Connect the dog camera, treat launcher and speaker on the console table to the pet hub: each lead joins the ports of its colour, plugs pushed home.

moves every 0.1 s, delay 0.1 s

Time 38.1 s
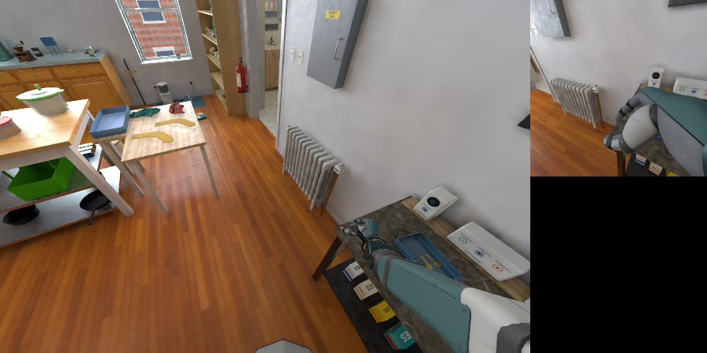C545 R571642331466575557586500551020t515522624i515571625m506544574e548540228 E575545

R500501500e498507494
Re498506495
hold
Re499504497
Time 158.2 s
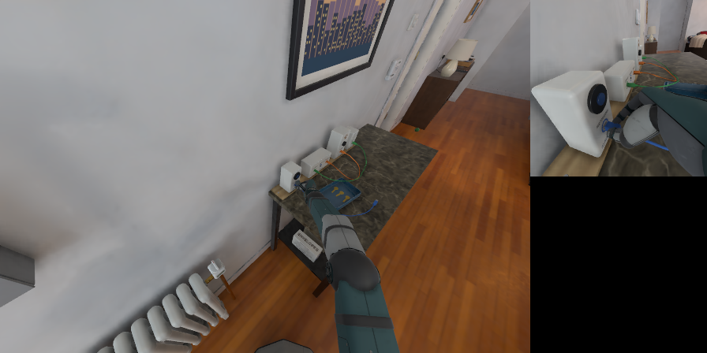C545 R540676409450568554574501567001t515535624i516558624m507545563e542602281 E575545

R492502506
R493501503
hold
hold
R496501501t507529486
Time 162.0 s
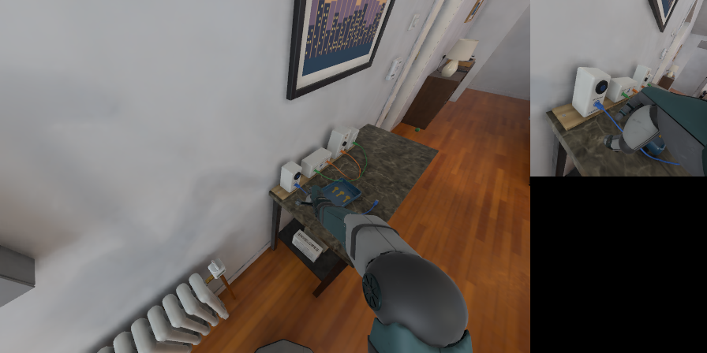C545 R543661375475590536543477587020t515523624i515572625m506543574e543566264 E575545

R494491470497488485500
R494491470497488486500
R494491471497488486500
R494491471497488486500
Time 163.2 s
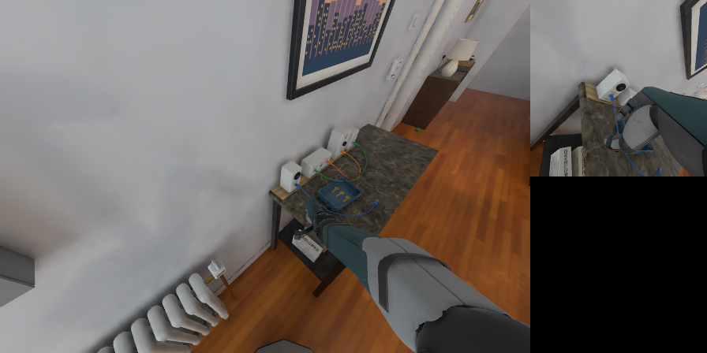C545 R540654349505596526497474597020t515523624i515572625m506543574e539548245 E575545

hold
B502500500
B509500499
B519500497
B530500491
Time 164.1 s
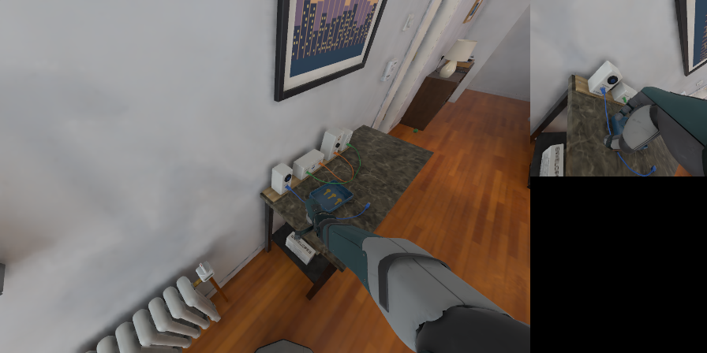C545 R540654349505596526498474597020t515523624i515572625m506543574e540548245 E575545

B567497485
B569497485
B571497488
B571497490
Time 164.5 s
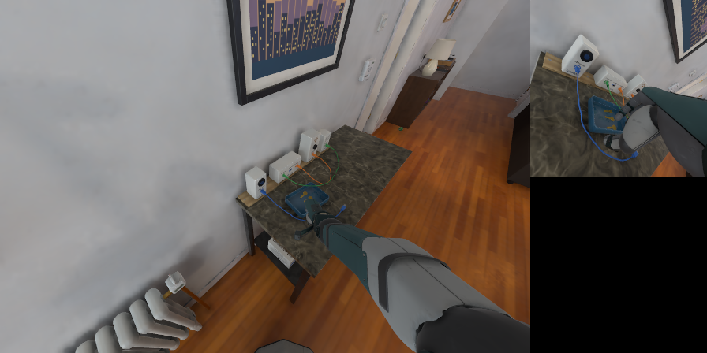C545 R540654349505597526498474597020t515523624i515572625m506543574e539548245 E575545

B568497491
B564497493
B558498495
B552498497
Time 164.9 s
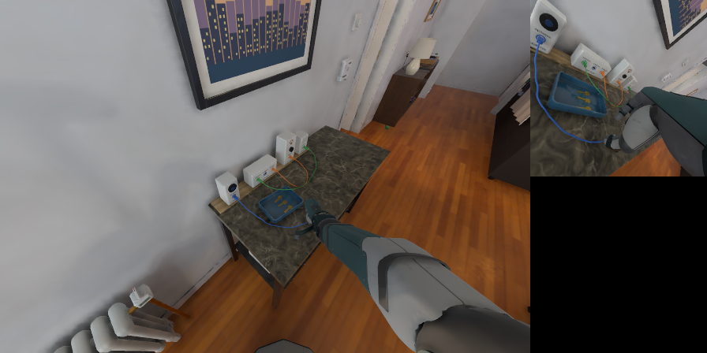C545 R540654349505597526498474597020t515523624i515572625m506543574e539548245 E575545

B543498498
B534498499
B523499501
R499499499 B513499502
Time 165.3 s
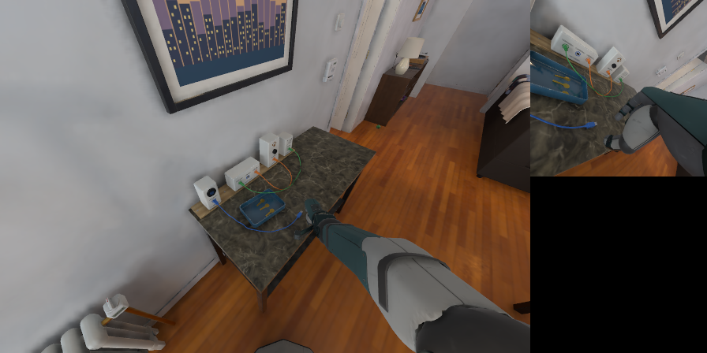C545 R539654349505597526498474597020t515523624i515572625m506543574e540548246 E575545

hold
hold
hold
hold
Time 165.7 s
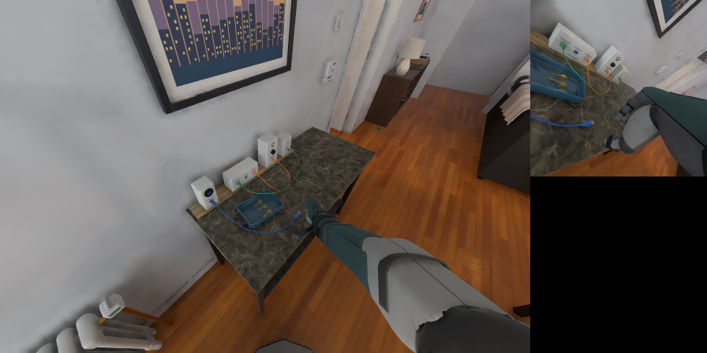C545 R540654349505597526498474597020t515523624i515572625m506543574e539548245 E575545

R499502503501496496500 B500500500
R497505506501493492500
R495508509502490489500
R495509511502488487500
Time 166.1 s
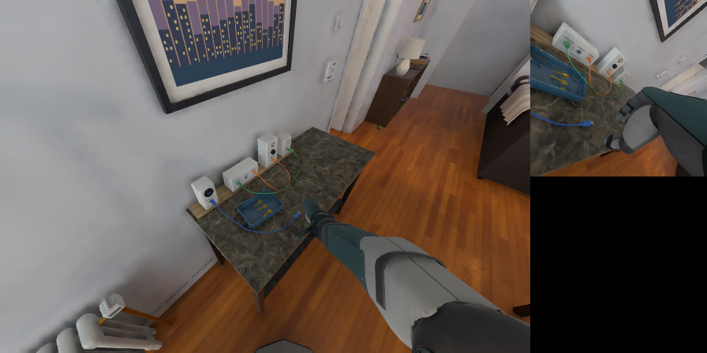C545 R539655350509596527491474596020t515523624i515572625m506543574e539549247 E575545

R495509511503488485500
R495509511503488485500
R495509511503488486500
R495509511503488486500
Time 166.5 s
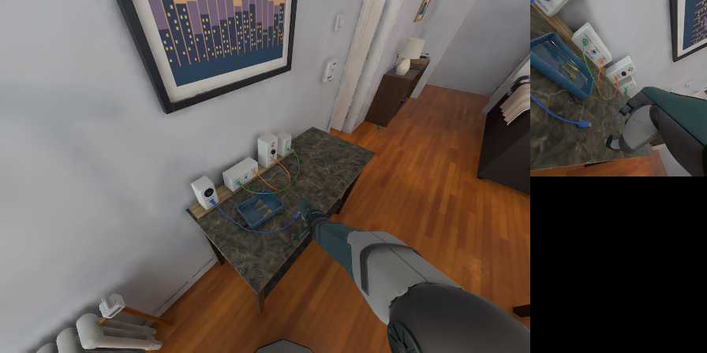C545 R538659356525591534467475591020t515523624i515572625m506543574e538554253 E575545

R495510510503489485500
R495509511503489485500
R495510511503489485500
R495510511504489485500
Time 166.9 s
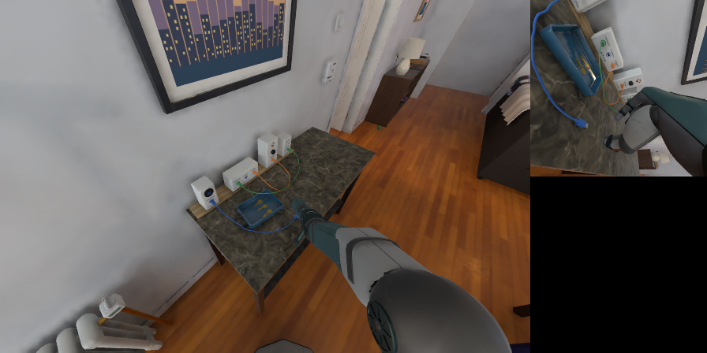C545 R536663361537583543448480583020t515523624i515572625m506543574e536558257 E575545

R495510510504489485500
R495510510504489485500
R495510511503490485500
R495510510503490485500
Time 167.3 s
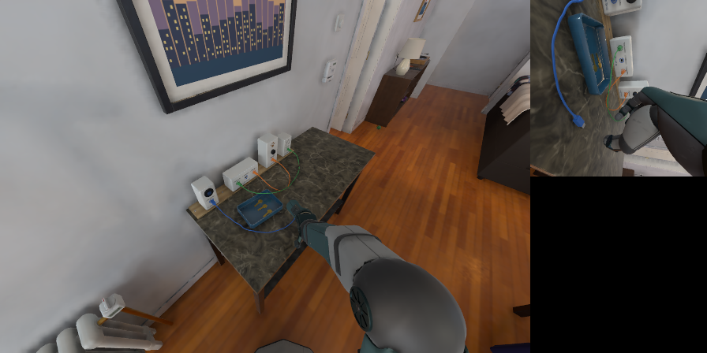C545 R535666365545572552434488574020t515523624i515572625m506543574e535562261 E575545

R496508509503491486500
R497507507503493489500
R498504504502496494500
R499501502
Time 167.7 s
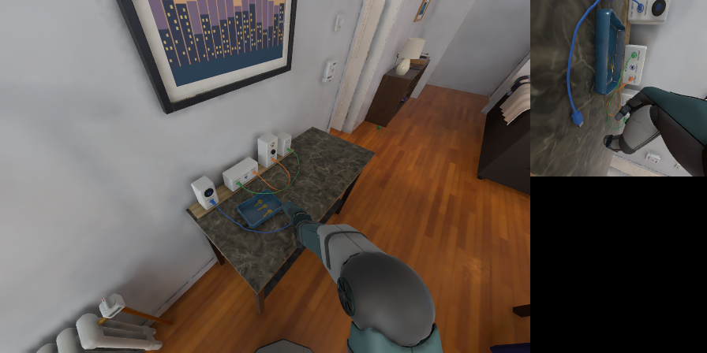C545 R534670369551560562423500564020t515523624i515572625m506543574e534567265 E575545

R500500500
hold
R500500500500500500500
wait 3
R501511499
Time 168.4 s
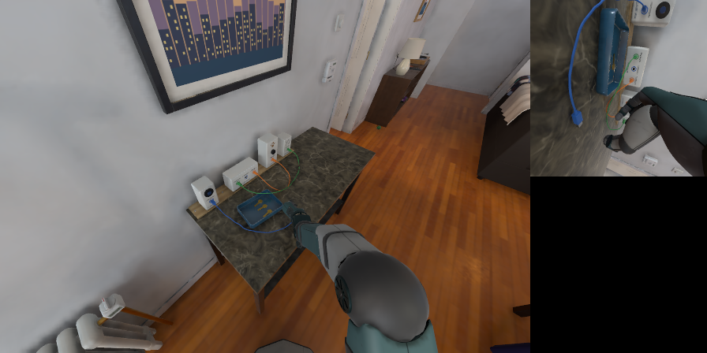C545 R533670370552559562423500564020t515523624i515572625m506543574e534567265 E575545

R501522499
R501530499
R501530499
R500528499
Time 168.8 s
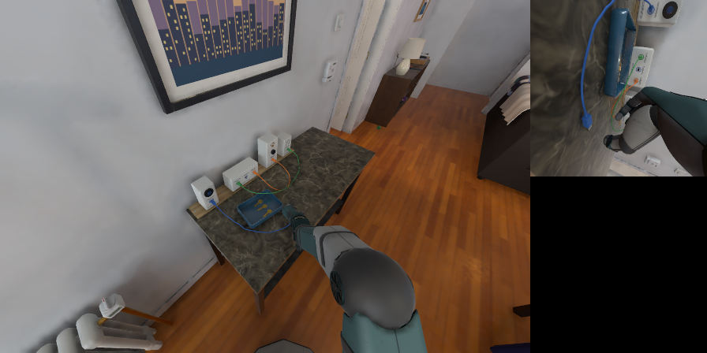C545 R534677370552559562423500564020t515523624i515572625m506543574e533572268 E575545

R500524499
R500518499
R500513499
R500507500
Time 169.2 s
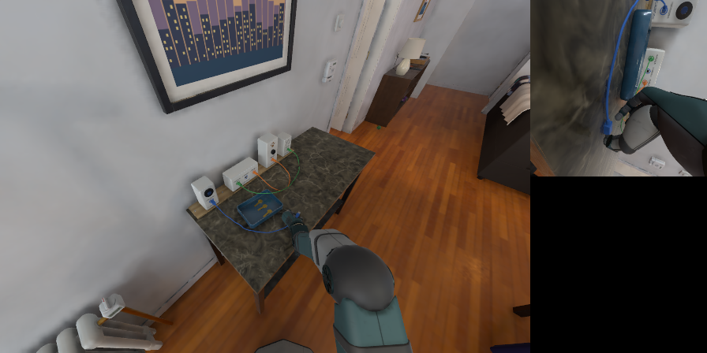C545 R534688369552559562423500564020t515523624i515572625m506543574e533580273 E575545

hold
hold
Rt500504500i500496500
hold
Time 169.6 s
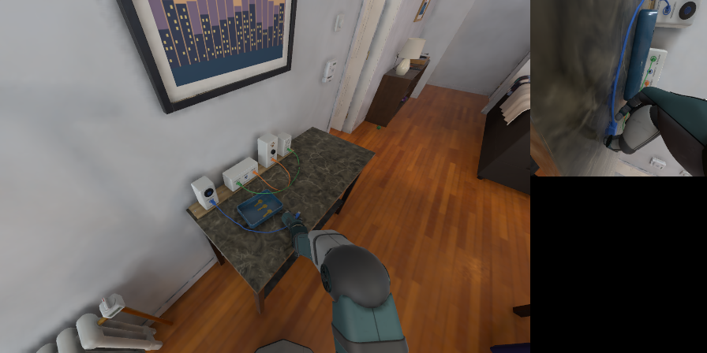C545 R534689369552559562423500564020t515523624i515572625m506543574e533581273 E575545

Rt500504500i500496500
Rt500504500i500496500
Ri500496500
Rt500503500i500496500
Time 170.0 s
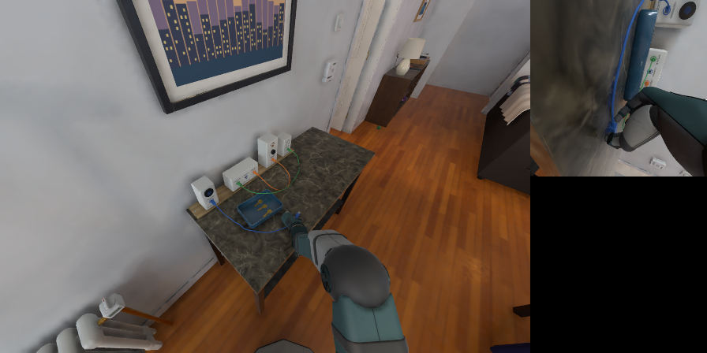C545 R534689369552559562423500564011t515528624i515566625m506543574e533581273 E575545

Rt500503500i500496500
Rt500503500i500496500
Rt500503500i500495500
Rt500504500i500495500
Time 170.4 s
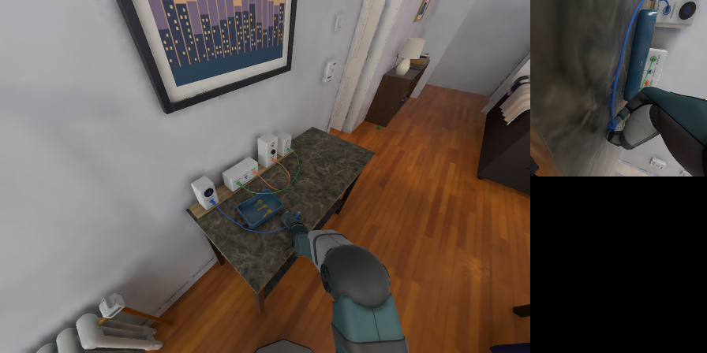C545 R534689369552559562423500564006t515531624i515562625m506543574e533581273 E575545

Ri501495500
Ri500496499
Rt501509497i502490496m500500498
Rt502516494i503484493m500500497
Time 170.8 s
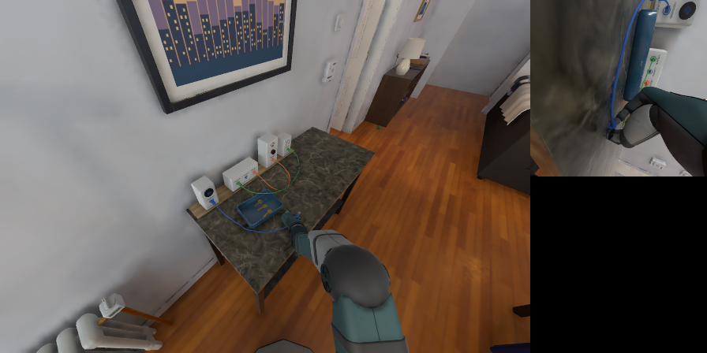C545 R534689369552559562423500564004t515532625i516559626m506543574e533581273 E575545

Rt502518493i503484493m500500497
Rt502518494i503483494m500500497
Rm500500497
Rm500500497
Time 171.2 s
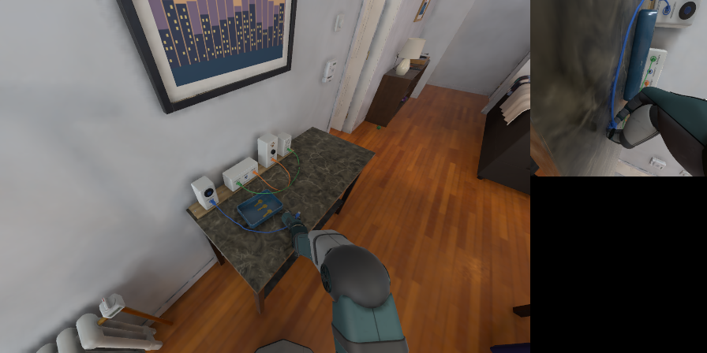C545 R534689369552559562423500564002t515534624i517558625m506543570e533581273 E575545

Ri502483493m500500497
hold
Rm500500497
R500498500
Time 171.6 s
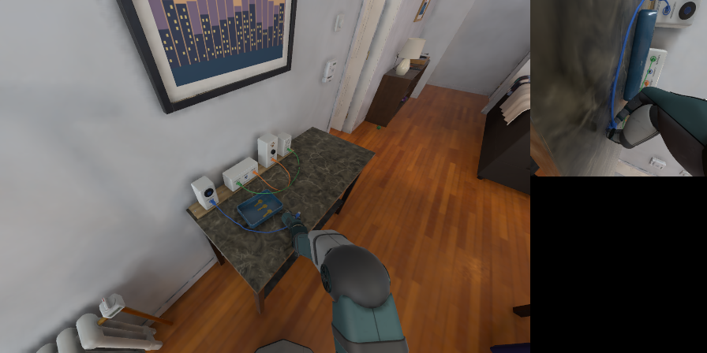C545 R534689369552559562423500564002t515533624i516558625m507544566e533581273 E575545

R500488500m500500497
R500477500
R499469500
R499467500m500501499
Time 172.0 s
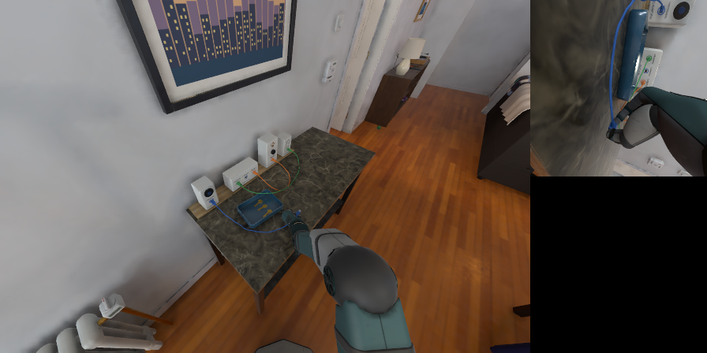C545 R534683369552559562423500564002t515533624i516558625m507544564e533577271 E575545

R498463500
R498458500
R497454500500499500500
R496452501
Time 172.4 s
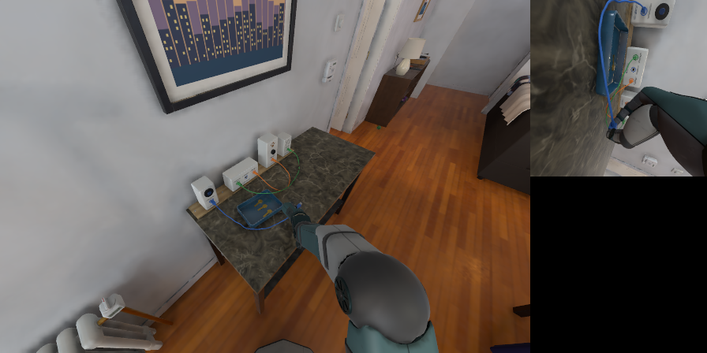C545 R532665369551559563423500563003t515534624i516558625m507545563e533564262 E575545

R493452501500499500500
R489453501500498500500
R478460502500496500500
R467468503500495500500
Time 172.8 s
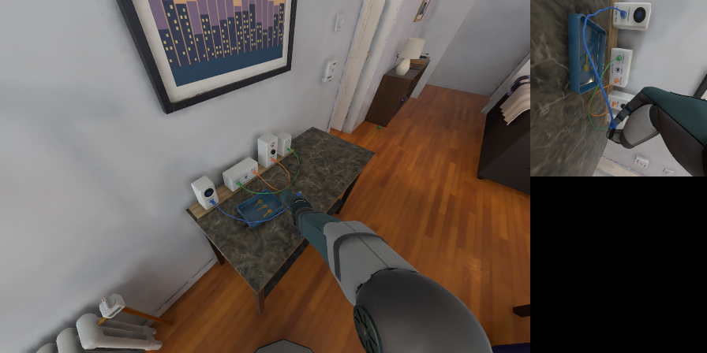C545 R527646370549559564421500561003t515534624i516558625m507545563e532555254 E575545

R459478503500493500500
R454486503500493500500
R452491503500492500500
R452492503500493500500
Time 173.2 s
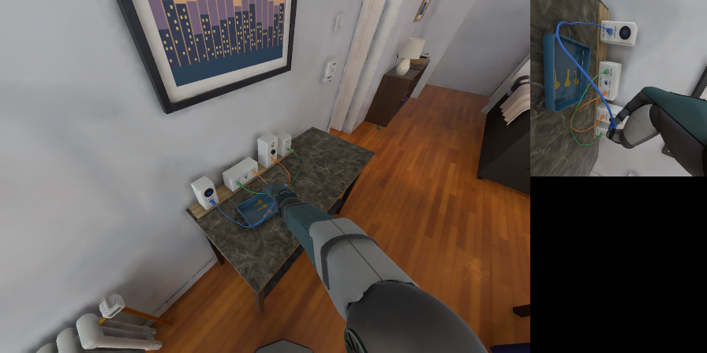C545 R512639371544559568416500554003t515534624i516558625m507545563e528553251 E575545

R456493502500493500500
R463494501500494500500
R477496501
hold
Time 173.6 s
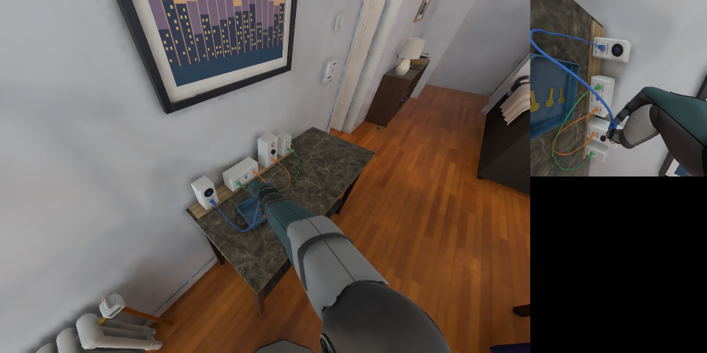C545 R495637372537559572411501546003t515534624i516558625m507545563e523555252 E575545

hold
hold
hold
hold
B501500501
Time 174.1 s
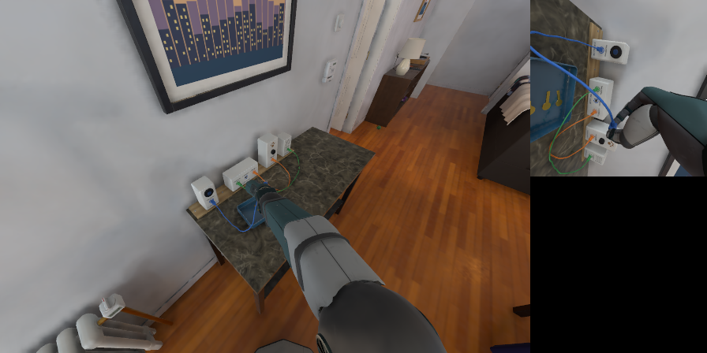C545 R494636372537559572411500545003t515534624i516558625m507545563e522555252 E575545

B504500503
B509500506
B513500509
B518500512
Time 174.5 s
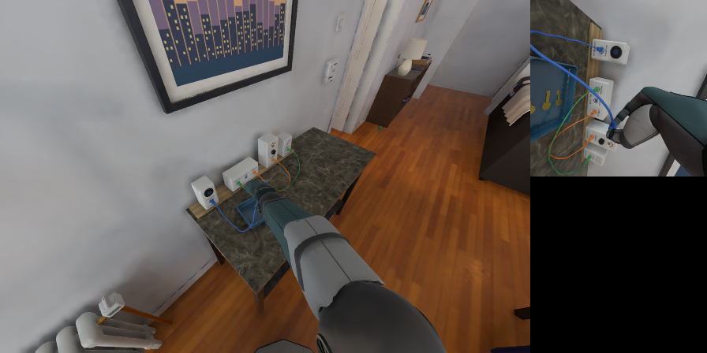C545 R494636372537559572411500545003t515534624i516558625m507545563e522555252 E575545

B523500515
B528500518
B532501521
R499500500 B536501524
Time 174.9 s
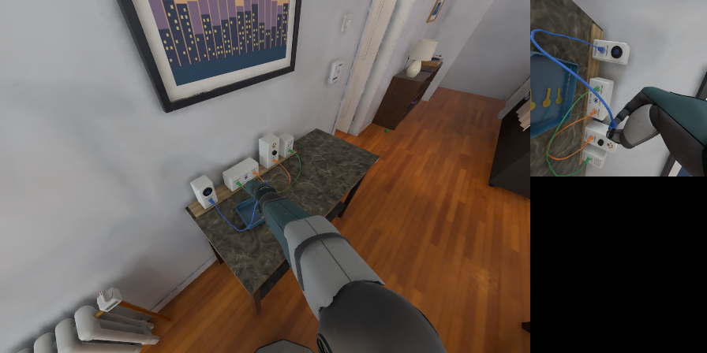C545 R494636372537559572411500545003t515533624i516558625m507545563e521555251 E575545

B540501526
B544501527
B548501530
Rt503518494i503484494 B552502533
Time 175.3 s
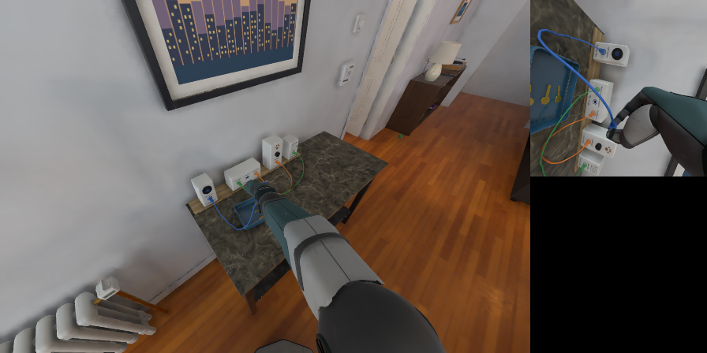C545 R494636372537559572411500545003t515534624i516558625m507545563e520555251 E575545

R500500499 B555502536
B558502536
B561502537
B565503540
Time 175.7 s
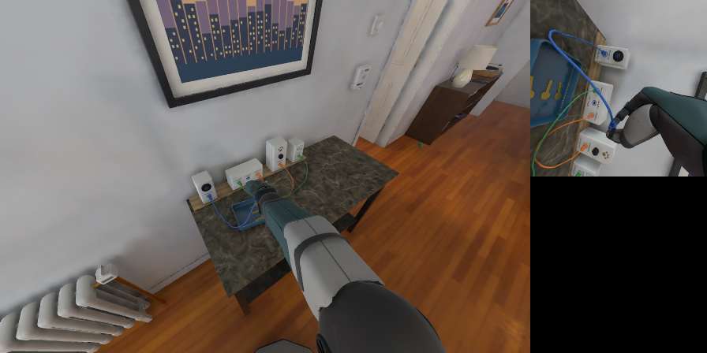C545 R494636372537559572411500545002t516534624i517558626m507545563e522555252 E575545

B567503542
B569503542
R499499500500500500500 B571503544
B574503546
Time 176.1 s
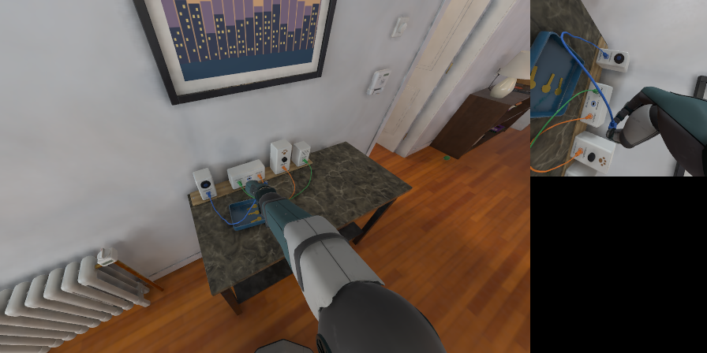C545 R494636372537559572411500545002t516534624i517558626m507545563e519555251 E575545

B575503546
B576504547
B577504549
B579504548
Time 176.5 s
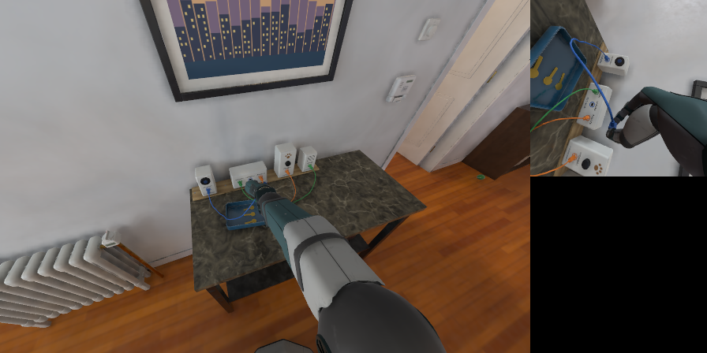C545 R493636372537559572411500545002t516534624i517558626m507545563e519555251 E575545

B579504547
B579504549
B578504548
B578504548
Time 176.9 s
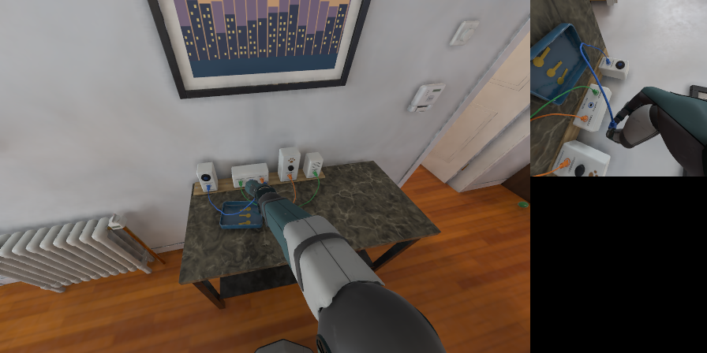C545 R494636372537559572411500545002t516534624i517558626m507545563e519555251 E575545

B578504548
Rt504517494i502483493 B577504547
B575503546
B574503545
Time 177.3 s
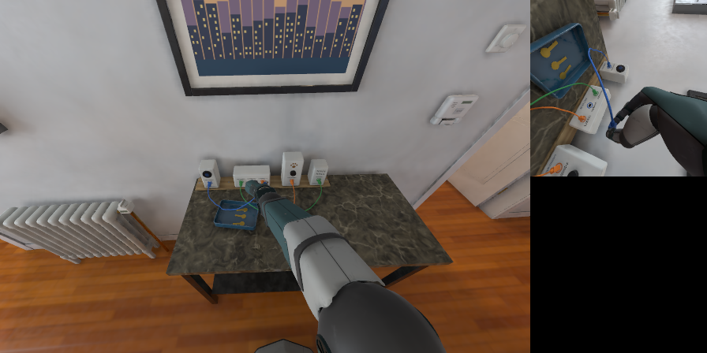C545 R494636372537559572411500545002t517534624i517558625m507545563e522555252 E575545

B572503545
B570503544
B568503542
B566503541
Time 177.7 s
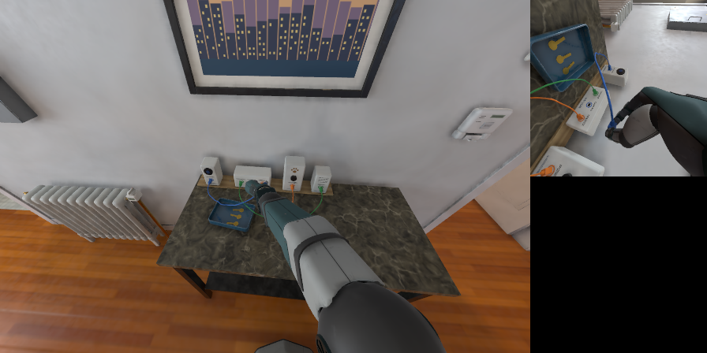C545 R494636372537559572411500545002t518534624i517558625m507545563e519555251 E575545

B562503539
B559503536
R499500500 B556502534
Rt501517494 B553502531
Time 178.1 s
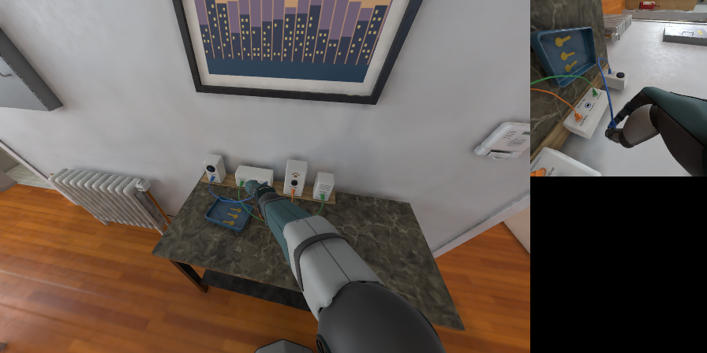C545 R494636372537559572411500545002t518534624i517558625m507545563e520555251 E575545

B550502530
B546502528
B541501524
B537501520
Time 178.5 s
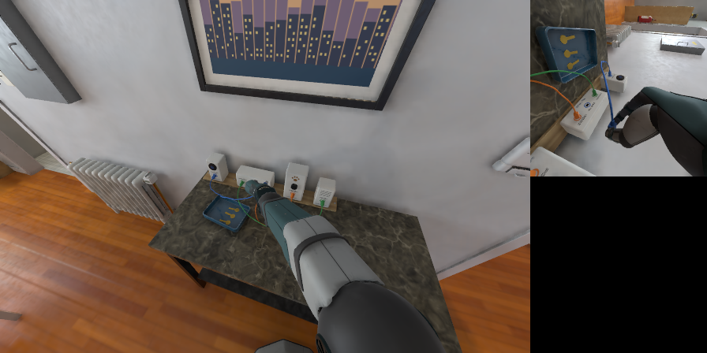C545 R493636372537559572411500545002t518534624i517558625m507545563e520555251 E575545

R500500500 B533501518
R501500500 B529501516
B524501513
B520501510
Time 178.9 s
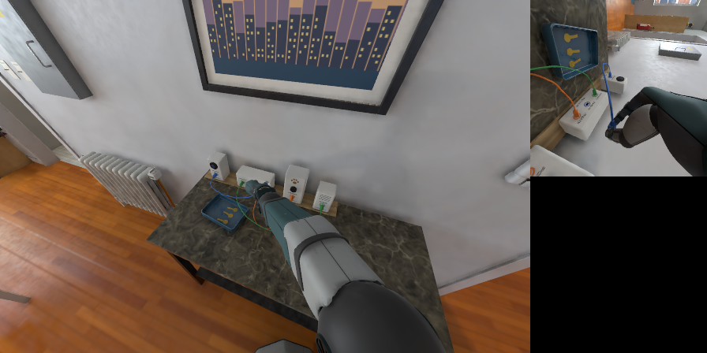C545 R494636372537559572411500545002t518534624i517558625m507545563e521555251 E575545

Rt500517494 B515500507
B511500505
B506500504
hold
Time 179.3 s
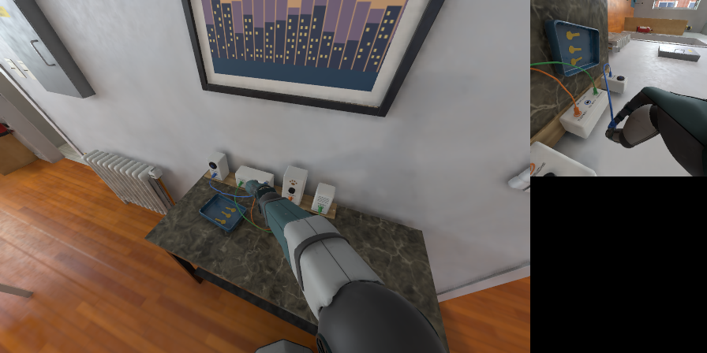C545 R494636372537559572411500545002t517534624i517558625m507545563e521555252 E575545

hold
B500500500
hold
hold
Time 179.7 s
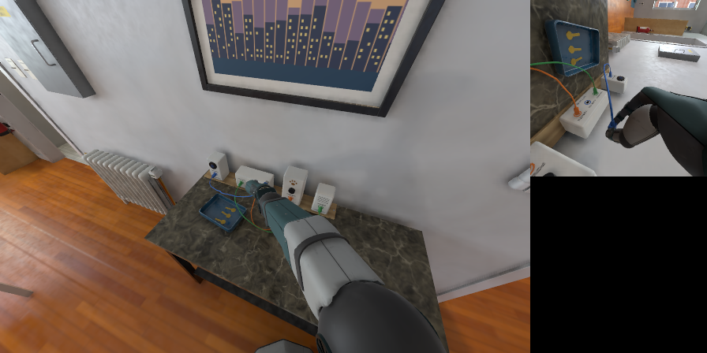C545 R494636372537559572411500545002t517534624i517558625m507545563e522555252 E575545

hold
hold
hold
hold
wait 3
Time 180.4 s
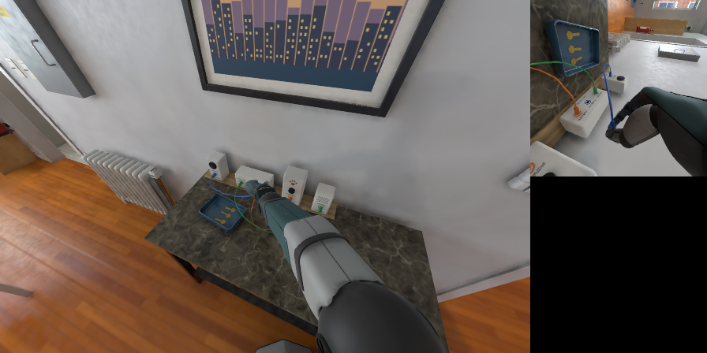C545 R494636372537559572411500545002t517534624i517558625m507545563e522555252 E575545

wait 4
R500502500
R500507500e500508500
R500515500e500516499
R500523499e500522500
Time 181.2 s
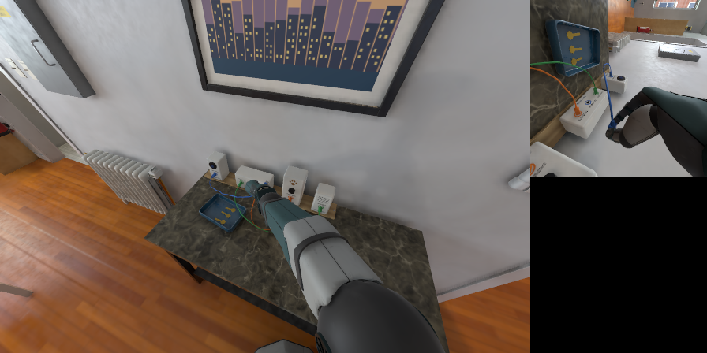C545 R494637373537559572411500545002t517534624i517558625m507545563e522555252 E575545

R500527500e499524502
R500526500e499523502
R500523500e500522501
R500521499e500521500
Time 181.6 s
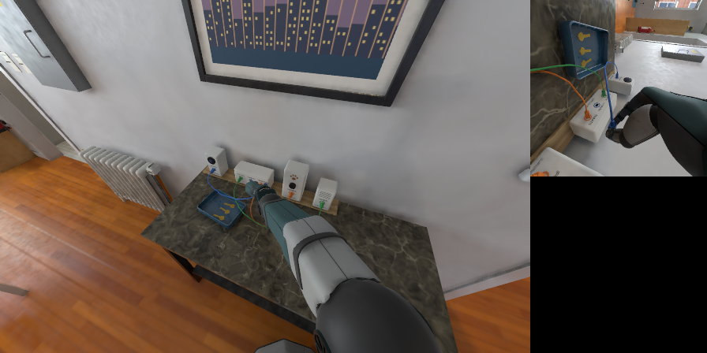C545 R494638373537559572411500545002t517534624i517558625m507545563e522556253 E575545

R500521499e500521499
R500520500e500521499
R500519500e500521499
R500515500e501519498
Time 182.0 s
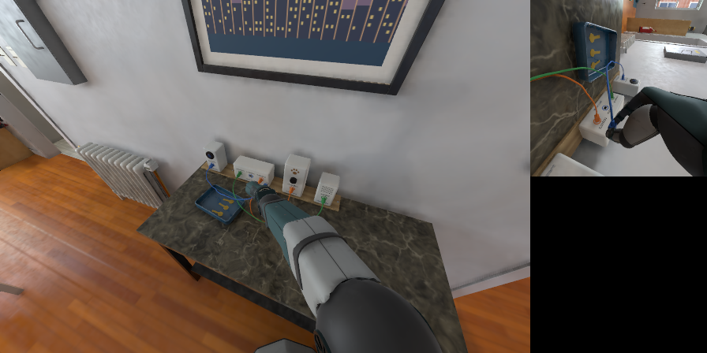C545 R494638372537559572411500545002t517534624i517558625m507545563e522556253 E575545

R500509499e501513497
hold
hold
hold
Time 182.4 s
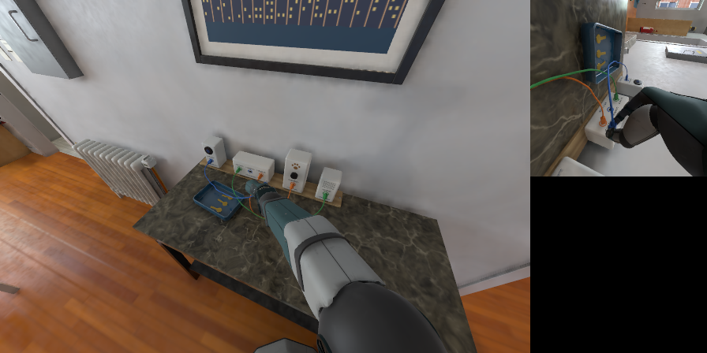C545 R494636372537559572411500545002t517534624i517558625m507545563e522555252 E575545

hold
hold
R490503505500499500500
R478507511500497501500t501525490i504476488
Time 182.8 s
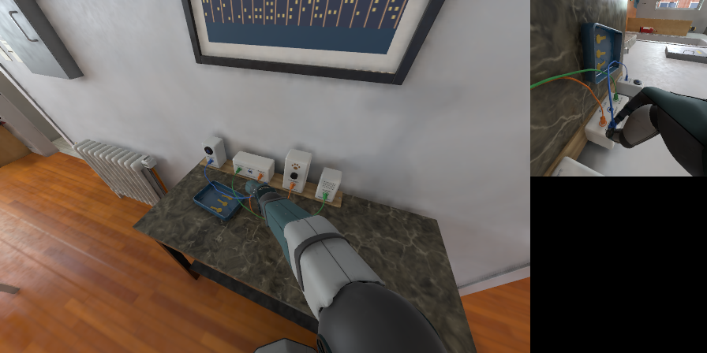C545 R492636373536559572411500545002t517534624i517558625m507545563e521556253 E575545

R469510516500496501500t501527488i504473486
R464511518500496501500t502528488i505472486
R462511518501496501500
R460512518501496501500t503528488
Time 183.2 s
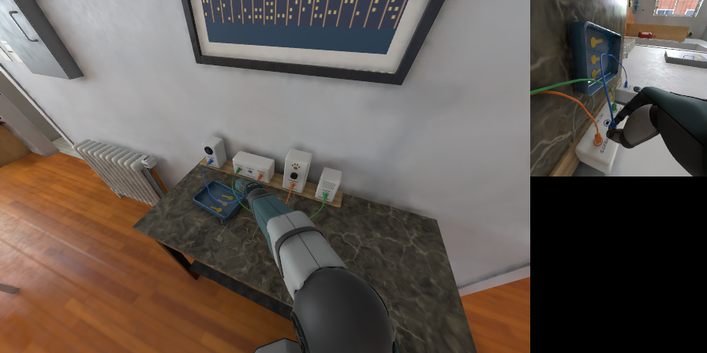C545 R479641380532559574408499540002t516534624i516557625m507545563e515565259 E575545

R461512518501496501500
R463512519500496501500
R476516520
R491519520501500500500
